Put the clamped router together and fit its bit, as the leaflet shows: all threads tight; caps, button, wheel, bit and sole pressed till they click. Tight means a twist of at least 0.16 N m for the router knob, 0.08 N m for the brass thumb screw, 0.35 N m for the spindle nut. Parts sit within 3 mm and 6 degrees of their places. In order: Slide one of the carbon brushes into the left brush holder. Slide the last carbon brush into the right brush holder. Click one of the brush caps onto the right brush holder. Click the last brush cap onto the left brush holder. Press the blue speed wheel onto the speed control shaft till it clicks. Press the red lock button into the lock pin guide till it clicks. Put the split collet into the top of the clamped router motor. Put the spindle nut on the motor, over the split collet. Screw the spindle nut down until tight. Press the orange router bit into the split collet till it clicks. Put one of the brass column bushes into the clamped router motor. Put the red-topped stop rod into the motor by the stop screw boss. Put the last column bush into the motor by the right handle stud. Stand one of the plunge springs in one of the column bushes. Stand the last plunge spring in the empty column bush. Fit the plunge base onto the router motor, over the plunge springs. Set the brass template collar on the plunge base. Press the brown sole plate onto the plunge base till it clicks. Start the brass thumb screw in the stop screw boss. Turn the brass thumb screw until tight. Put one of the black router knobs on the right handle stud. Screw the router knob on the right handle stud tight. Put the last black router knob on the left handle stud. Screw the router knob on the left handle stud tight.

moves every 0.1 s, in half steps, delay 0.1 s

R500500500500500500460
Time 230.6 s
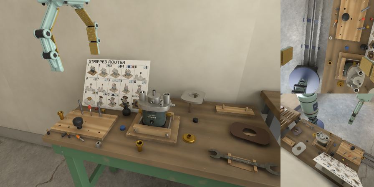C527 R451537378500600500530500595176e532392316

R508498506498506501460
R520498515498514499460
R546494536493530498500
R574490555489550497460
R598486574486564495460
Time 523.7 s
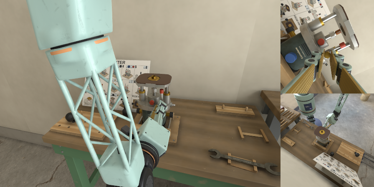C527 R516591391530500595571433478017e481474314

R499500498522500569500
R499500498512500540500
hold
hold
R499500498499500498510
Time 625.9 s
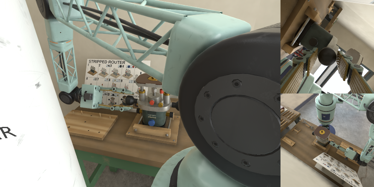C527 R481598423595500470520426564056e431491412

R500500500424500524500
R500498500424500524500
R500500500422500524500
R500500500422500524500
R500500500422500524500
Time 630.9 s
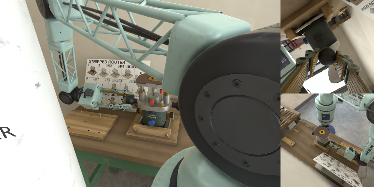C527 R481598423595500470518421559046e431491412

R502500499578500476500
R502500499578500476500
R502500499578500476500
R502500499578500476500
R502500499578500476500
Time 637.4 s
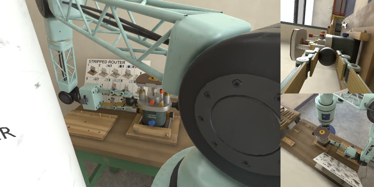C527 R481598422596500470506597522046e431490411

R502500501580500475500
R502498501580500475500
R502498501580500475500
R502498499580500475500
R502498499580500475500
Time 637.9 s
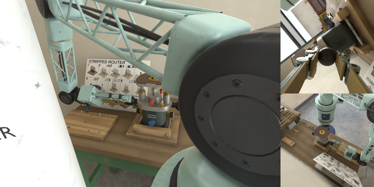C527 R481598422596500470525553581046e431490411

R502498499580500475500
R502498499580502475500
R502498499580502475500
R502498499580500475500
R502498499580502473500
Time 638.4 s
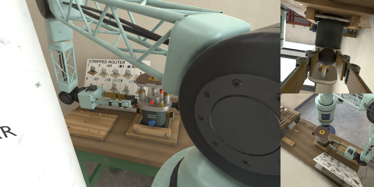C527 R481599423596500470529486595046e431490411

R502498499580502475500
R502498499580500475500
R502498499580500475500
R502498499580502475500
R502498499580502475500
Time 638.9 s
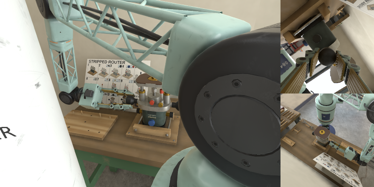C527 R481598423595500470516416552046e431490412

R501498498578500476500
R501498498580500475500
R501498498580500475500
R501500498573502477500
R502500499565500481500
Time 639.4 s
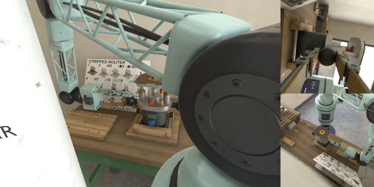C527 R481598422595500470497400491047e431490412

R501500502558500483490
R500498500552500485500
R500500500542500487500
R500500500534500489500
R500500500525500492500
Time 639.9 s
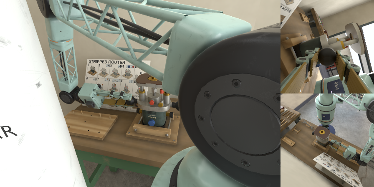C527 R481598422595500469485413453046e431490412

hold
hold
R500500500510500497504
hold
hold
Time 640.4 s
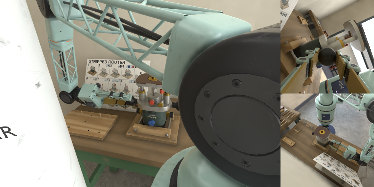C527 R481598422595500470484417447046e431490412

R500500500506500498513
hold
hold
hold
hold
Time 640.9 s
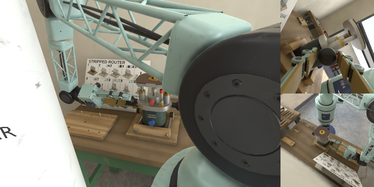C527 R481598422595501470483418445059e431490412

hold
R485500506
R470500510
R456500513
R454496514
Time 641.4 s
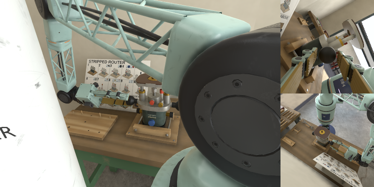C527 R476598424595501469483418445059e429492411

R458492513
R468482510499500498540
R479458506500500500500
R490436503
R504428499502500501500
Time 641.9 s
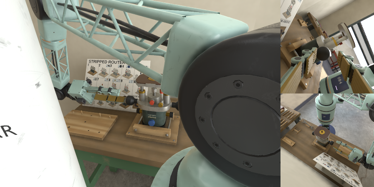C527 R468590426595501469483418445074e428487408

R514440496
R517460495498500499500
R517480495497500497500
R510496497
hold
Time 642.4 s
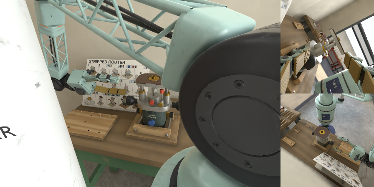C527 R472581425595501470483418445099e430477407

hold
hold
R496492499501498502500
R487484499504496509500
R475468498509492518500
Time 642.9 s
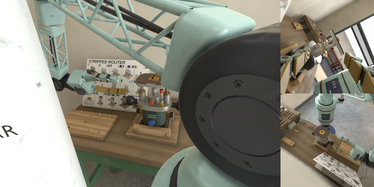C527 R470579425596505472487419443099e430475405

R463454501513488528500
R455444501517486533500
R452440500517486535500
R456448499517486533500
R465456499513490528500
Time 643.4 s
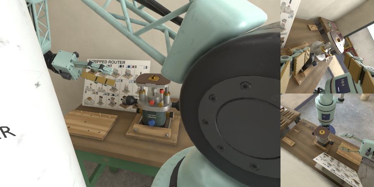C527 R460566425594532485514427433099e432445388

R475470500509494518500
R484482502505496511500
R492492500502498506500
hold
hold
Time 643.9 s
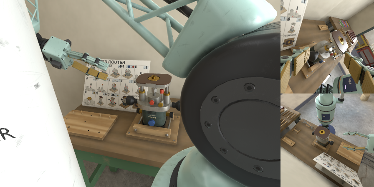C527 R456561425590542491525432431099e434435382

hold
hold
hold
hold
hold
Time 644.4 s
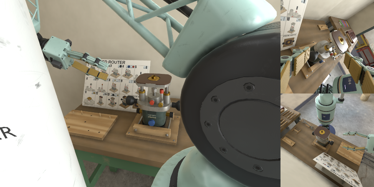C527 R456561425590542490524432431099e434435382

hold
hold
hold
hold
hold
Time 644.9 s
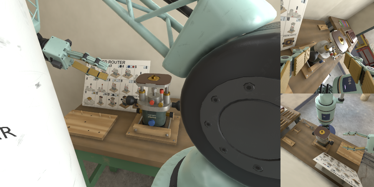C527 R456561425590542490524432431099e434435382

done
